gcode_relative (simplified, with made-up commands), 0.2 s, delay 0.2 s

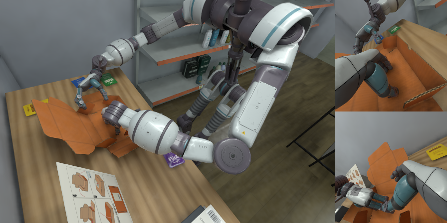R 687 -202 883, -5 94 -32, 100 3 -4, 92, tips 21 1 153, 30 114 154, 6 114 154. L 647 -72 803, 0 0 -100, -7 100 0, 67, tips 21 -14 153, 30 -101 154, 6 -101 154. Base. Camera 804 499 1562, -46 -51 -73, -83 54 14

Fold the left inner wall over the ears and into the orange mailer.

T1 G91 G1 X-12.1 Y-0.7 Z-4.0 A0.0 B-1.2 C0.4 S92.2
T2 G91 G1 X0.0 Y0.0 Z0.0 A0.0 B0.0 C0.0 S69.6
